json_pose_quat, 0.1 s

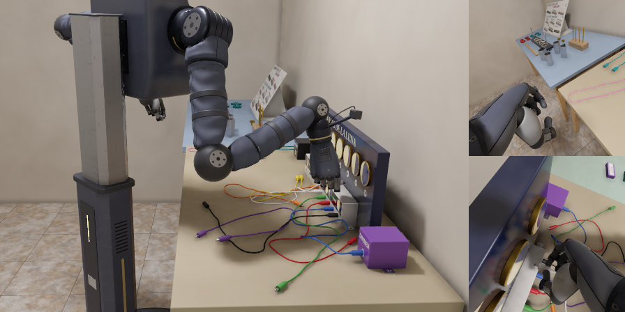R 318 -480 106, 55 15 -82, -59 -63 -51, 0, tips 18 35 106, 19 56 109, 7 45 63, -10 43 56, -22 41 51. L 336 329 139, 22 -26 -94, -77 -64 0, 9, tips 17 -30 106, 18 -65 108, 6 -43 74, -10 -40 66, -21 -39 60. Base. Camera -742 -1139 558, 68 67 -30, 71 -70 2
{"right": {"position": [0.318, -0.480, 0.106], "rotation": [0.188, -0.873, 0.388, -0.229], "gripper": 0.000, "thumb": [0.018, 0.035, 0.106], "index": [0.019, 0.056, 0.109], "middle": [0.007, 0.045, 0.063], "ring": [-0.010, 0.043, 0.056], "little": [-0.022, 0.041, 0.051]}, "left": {"position": [0.336, 0.329, 0.139], "rotation": [0.073, 0.893, -0.416, 0.156], "gripper": 0.009, "thumb": [0.017, -0.030, 0.106], "index": [0.018, -0.065, 0.108], "middle": [0.006, -0.043, 0.074], "ring": [-0.010, -0.040, 0.066], "little": [-0.021, -0.039, 0.060]}, "base": [0.000, 0.000, 0.000]}

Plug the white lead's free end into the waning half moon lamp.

{"right": {"position": [0.331, -0.492, 0.106], "rotation": [0.184, -0.873, 0.391, -0.227], "thumb": [0.020, 0.059, 0.090], "index": [0.025, 0.032, 0.087], "little": [-0.021, 0.041, 0.052]}, "left": {"thumb": [0.017, -0.029, 0.106], "index": [0.017, -0.065, 0.108], "middle": [0.006, -0.044, 0.074], "little": [-0.021, -0.039, 0.059]}}
